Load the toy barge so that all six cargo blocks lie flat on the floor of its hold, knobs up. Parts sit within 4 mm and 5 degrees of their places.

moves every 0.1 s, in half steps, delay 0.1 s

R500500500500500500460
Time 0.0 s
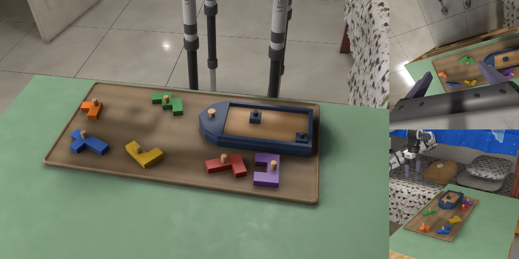C544 R465599468501600500596500473110e550569461

R497502497500500500460
R493508489500500500460
R483520475
R472534457500500500460
R459548440500500500460
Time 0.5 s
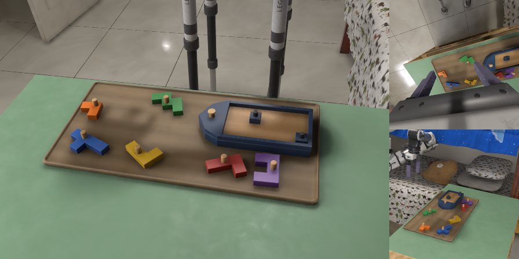C544 R463602464501600501596500473077e548571458

R451558426500500500460
R447562419
R446564416497500501500
R444564416
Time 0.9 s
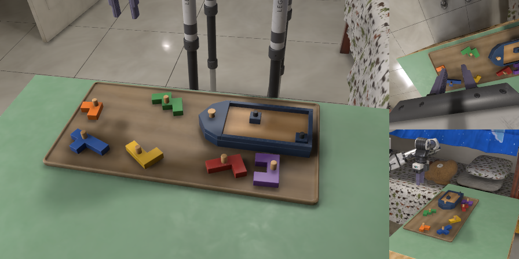C544 R453613450501600501596499473030e539577452

R444566416
R444570416
R446574416
R446580416
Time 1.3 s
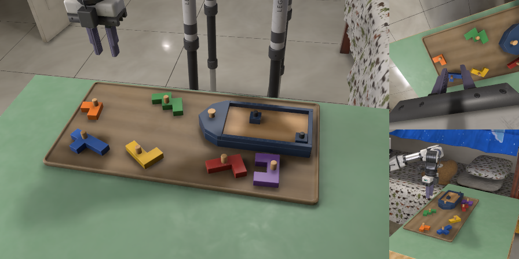C544 R442627433501600501596499473030e528585447

R443586418
R448586423
R453582432
R467568447
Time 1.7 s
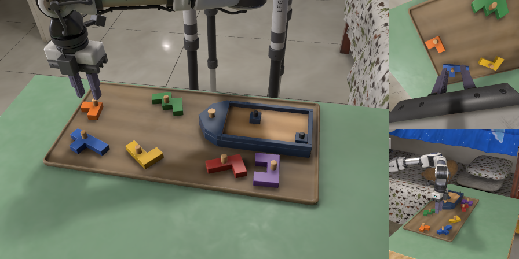C544 R432644418501600501596499473030e516594443

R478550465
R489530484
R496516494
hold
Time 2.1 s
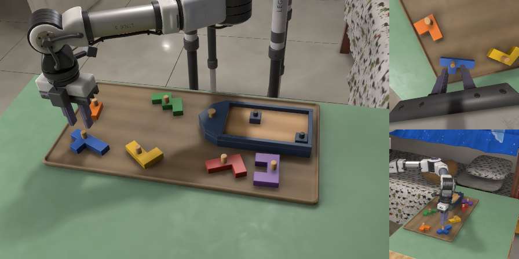C544 R427653412501600500596500473030e512598442

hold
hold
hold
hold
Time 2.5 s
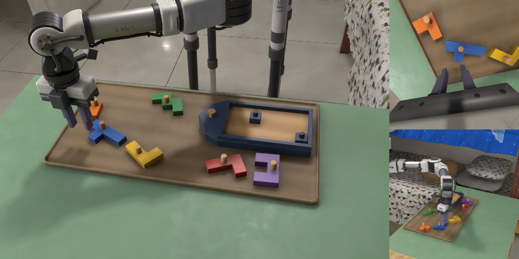C544 R428654411500600500596500473030e512598442

R510500508
R521500518
R538500532
R549500542
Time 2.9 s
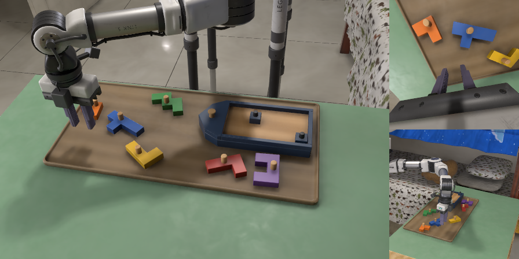C544 R430654414500600500596500473030e517598443

R546504539
R532508525
R514518513
R505524504
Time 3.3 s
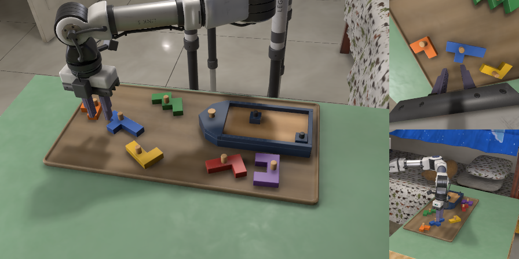C544 R438654420500600500596500473030e526598443

R502526501
R500526500
R500522500
R500516500500500500476
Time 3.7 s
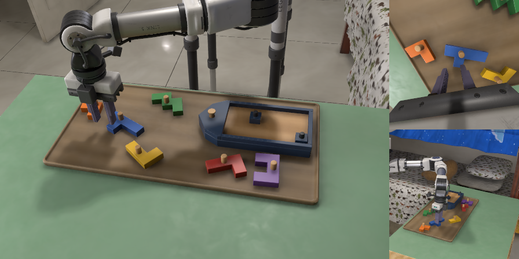C544 R438660421500600500596500473030e526600443

R500510500
R500506500
hold
hold
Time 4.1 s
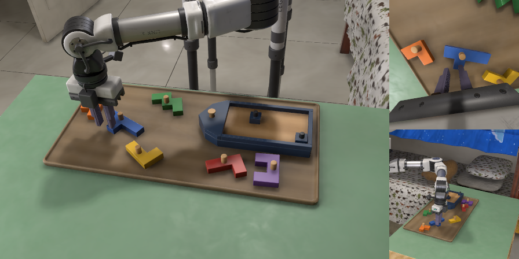C544 R438662421500600500596500473007e526601443

hold
R502494501500500500528
R503486503
R510472508
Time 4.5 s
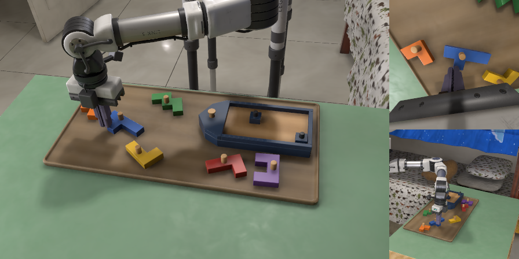C544 R439661421500600500596500473002e526600443

R517464512501500498500
R522462516499500496500
R523470518500500494500
R521482518
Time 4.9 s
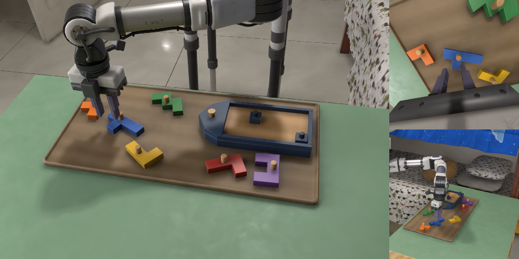C544 R442654423502600500596498473030e529596444

R520494515501500496500
R514500509
R508502507
R503504503
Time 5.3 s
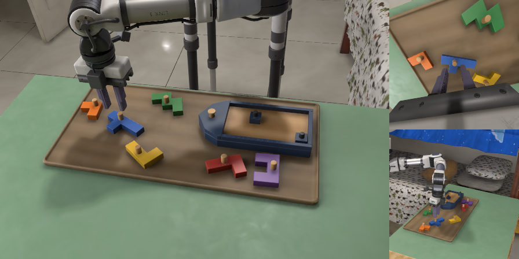C544 R445653426504600500596496473030e532595445

hold
hold
hold
R500510500499500502500
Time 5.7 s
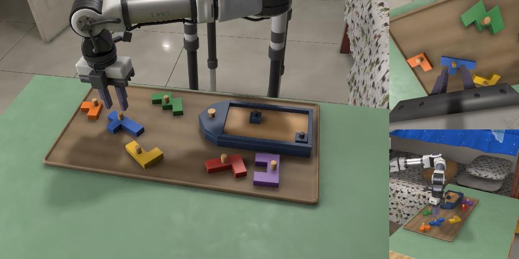C544 R446653426504600500596496473030e532595445

R502522501
R502532501501500504500
R502534501
R502528501
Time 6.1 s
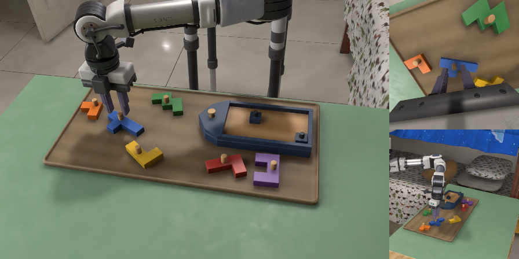C544 R446659426502600500596498473030e533599445

R502520501499500502477
R500512500
hold
R500502500
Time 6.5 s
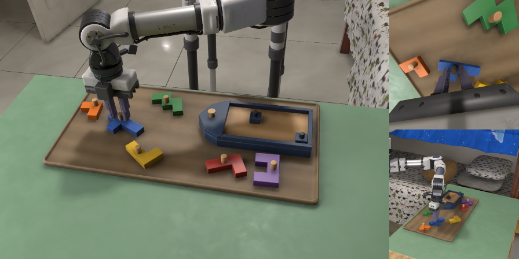C544 R446661426501600500596499473012e534600445

hold
hold
R504494499500494500500
R509486497500486500500
R523468493500468500500
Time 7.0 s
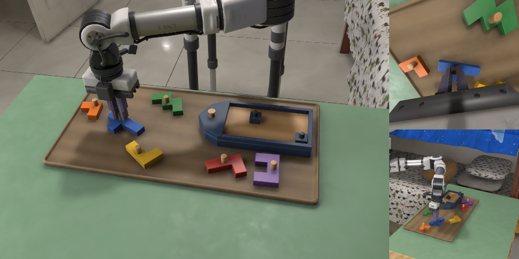C544 R447660426501600500597499477012e535599445

R535452491500452500500
R549440487500436500500
R556438485501426498500
R558446484501420498500
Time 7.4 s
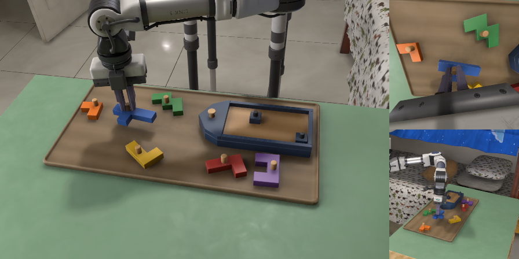C544 R456650424501600500598499518012e542593448

R558460484500420500500
R561478483500420500500
R561492483500420500500
R561500483500420500500
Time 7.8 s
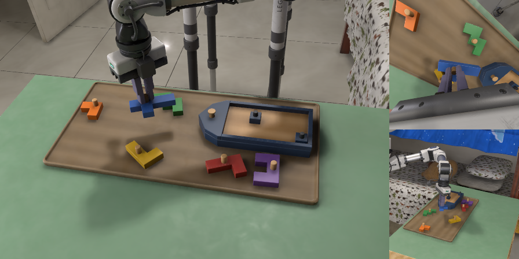C544 R468644420501600501574498567012e551587453

R558500484500420500500e541476529
R558500484500420500500e539478528
R560500484500418500500e537478529
R561500483500418500500e537484529
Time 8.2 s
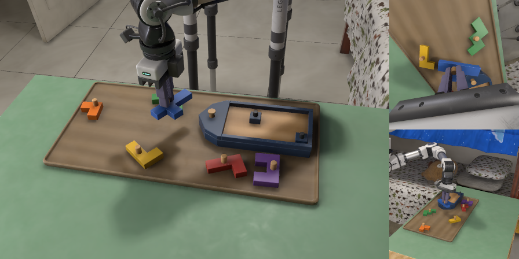C544 R479644417501600501526498596012e559583459

R561498483500420500500
R559500482500420500500
R560500484500420500500e534502524
R560500484500420500500e537516521
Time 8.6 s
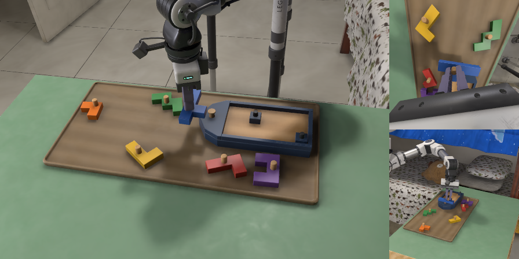C544 R492644414500600502471498596012e566581464

R561500483500420500500e535510522
R561500483498420499500
R561500483498418499500
R560500484498418499500
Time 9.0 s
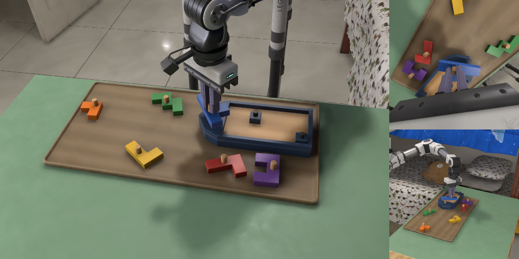C544 R504644411500600501424499566012e572581469

R561498483500420500500e526510522
R558500484500420500500e526520517
R558502484500422500500
R554506484498430499500
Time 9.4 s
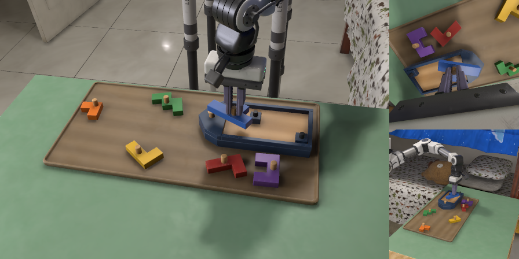C544 R516644407500600500401499516012e577583474

R546512488498440499500
R532520492500458500500
R518524496500474500500
R507520498
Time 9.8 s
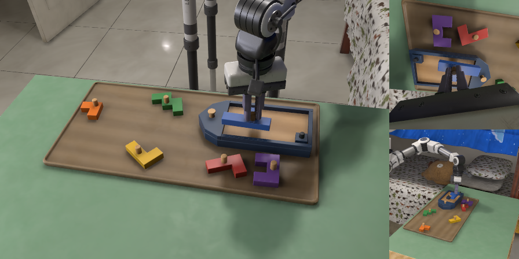C544 R523648405500600500401500484012e579583476

R502514501
hold
R498502499500500500500
hold
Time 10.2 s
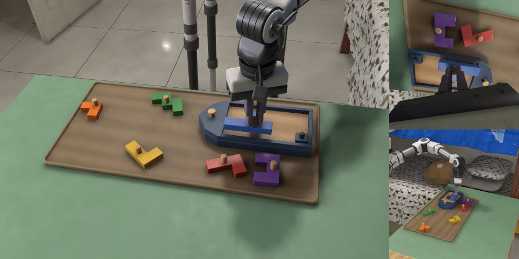C544 R523650405500600500402500482012e579583476

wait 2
R500502500
R497506501
R497510503
R497510503
R499512502
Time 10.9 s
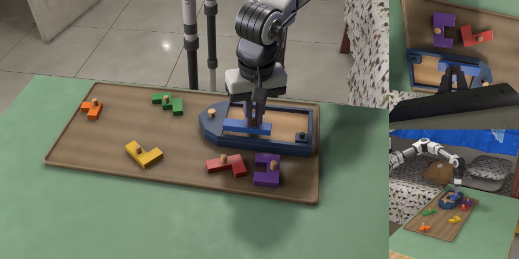C544 R522651406500600500402500482012e579584476

R500512500
R500512500
R500512500
R500512500
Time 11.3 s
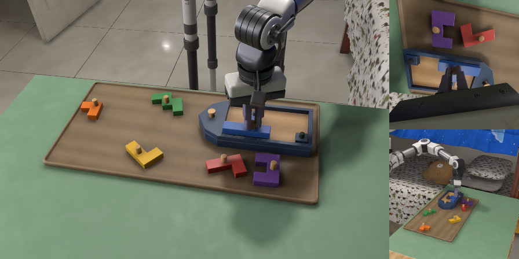C544 R522653406500600500402500482012e580585475

R500510500
R500510500
hold
hold
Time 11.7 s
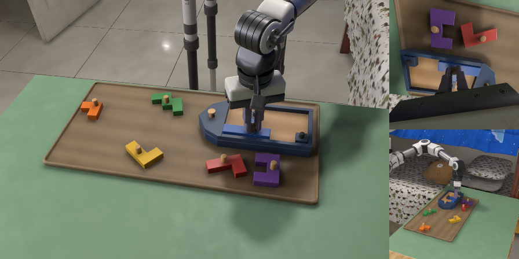C544 R522655406500600500402500482012e580586475

R500502500500500500518
hold
hold
hold
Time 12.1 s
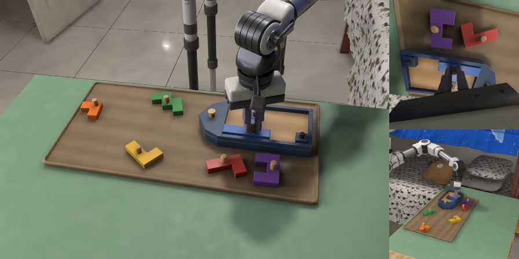C544 R522656406500600500402500482027e580586475

hold
R500496500
R500488500
R497476497
R492466491
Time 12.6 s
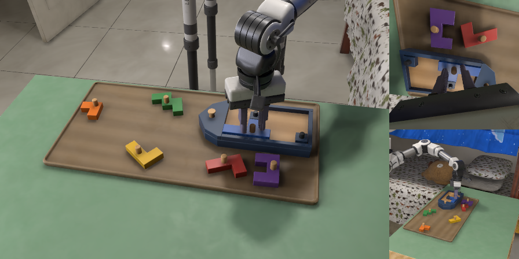C544 R522654406500600500402500482030e579585475

R479466480
R467470468
R454482455
R448494449
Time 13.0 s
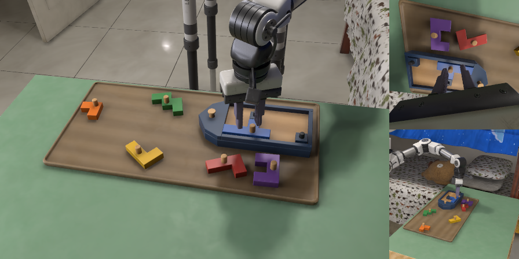C544 R517648401500600500402500482030e573583470

R450510449
R454522455
R468528468
R479530480
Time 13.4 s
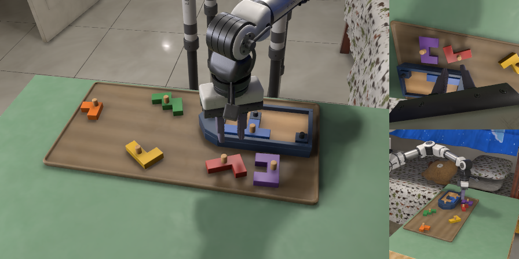C544 R508650391500600500402500482030e564586461

R492526491
R497518497
R500508500
hold
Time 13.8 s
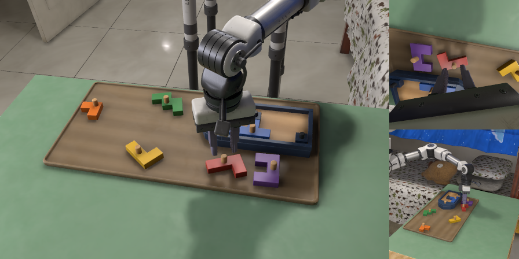C544 R506655390500600500402500482030e563588460

hold
hold
R500508500
R500516500
R500526500
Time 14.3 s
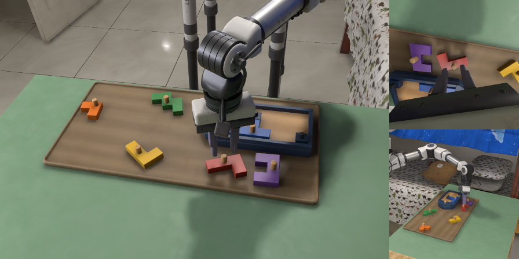C544 R506656390500600500402500482030e563589460

R500526500
R500522500
R500516500500500500477
R500510500
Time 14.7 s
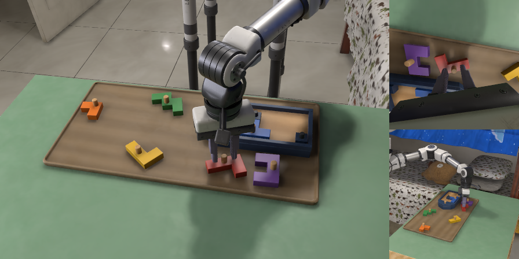C544 R506661390500600500402500482030e563591459

hold
hold
R500500500
hold
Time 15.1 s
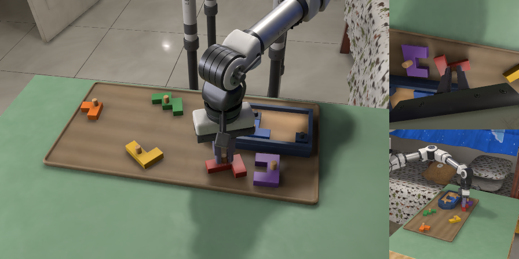C544 R506662390500600500402500482012e563591459

hold
R502494501
R504486501500504500500
R508468507500516500500
R514452513500530500500
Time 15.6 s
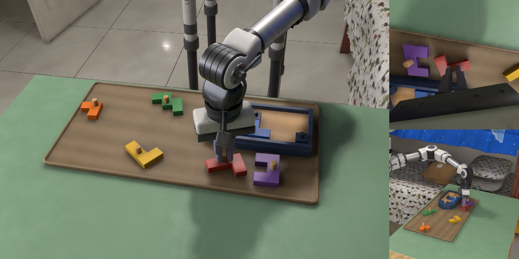C544 R507660390500600500401500484011e564590460

R526438522500548500500
R535434529500564500500
R542440533501574498500
R544454534501578498500
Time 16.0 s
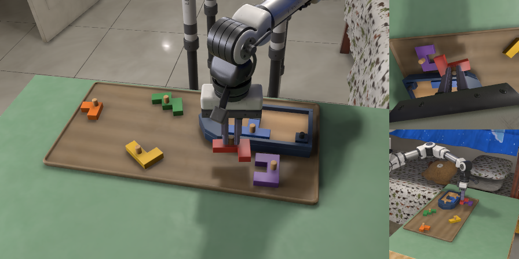C544 R512648395500600499402500520011e570585466

R545472534501578498500
R545486536503580499500
R545496536503580499500
R543500536500580500500
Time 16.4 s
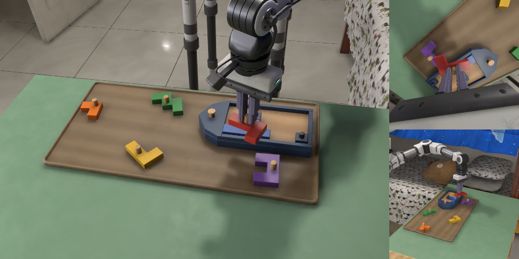C544 R521642402500600500427500568011e578586473

R543500536500580500500
R543500536500580500500
R544502534501578498500
R545506534501576498500
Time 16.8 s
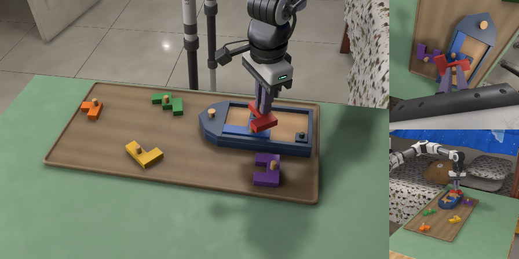C544 R529642409499600500474500597011e586589482

R540514531501570498500
R533524526500560500500
R521532518502542501500
R513532511502524501500
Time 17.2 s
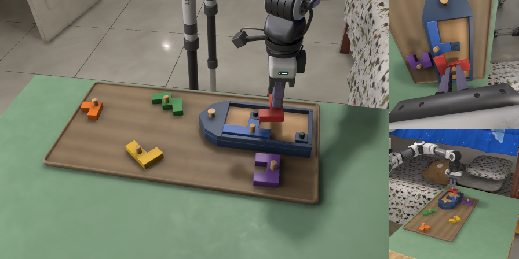C544 R537646415500600499519501598011e591594488

R504524506501512498500
R502514501
R500506500
hold
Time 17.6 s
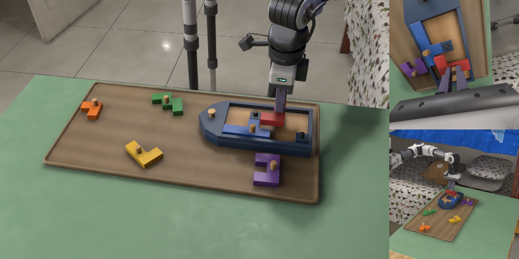C544 R538650416500600500527500596011e591595488

hold
hold
R501502498
R499504497
R499506497
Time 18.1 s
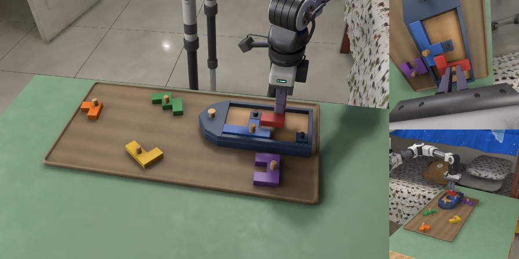C544 R538650415500600500527500596011e591596488

R498508499
R500512500
R500514500
R500512500
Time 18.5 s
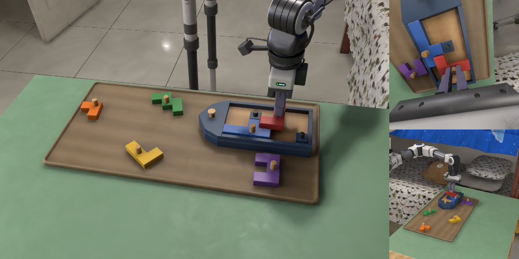C544 R538653415500600500527500596011e591597488

R500510500
R500510500
R501510498
R500510500
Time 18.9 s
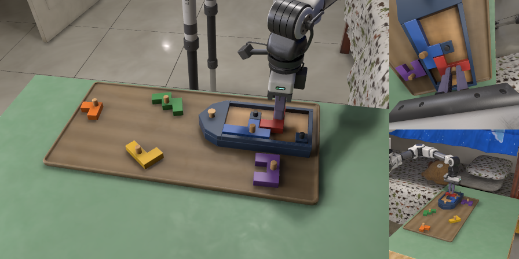C544 R538655415500600500527500596011e592598488

R500506500
hold
hold
R500504500500500500519
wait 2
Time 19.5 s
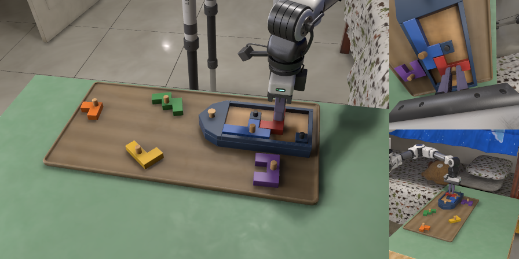C544 R538655415500600500527500596011e592598488

hold
hold
hold
R500498500
R500492500
